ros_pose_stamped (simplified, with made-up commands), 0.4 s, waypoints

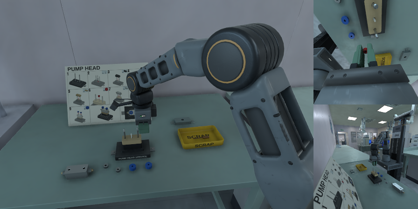R 456 283 138, 1 0 -100, 100 5 1, 11. Base. Camera -86 253 544, 87 -3 -49, -5 -100 -2
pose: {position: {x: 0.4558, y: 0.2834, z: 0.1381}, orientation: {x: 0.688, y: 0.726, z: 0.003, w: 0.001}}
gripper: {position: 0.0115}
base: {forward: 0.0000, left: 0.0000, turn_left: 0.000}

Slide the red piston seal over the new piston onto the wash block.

pose: {position: {x: 0.4836, y: 0.3346, z: 0.1395}, orientation: {x: 0.688, y: 0.726, z: 0.004, w: 0.001}}
gripper: {position: 0.0000}
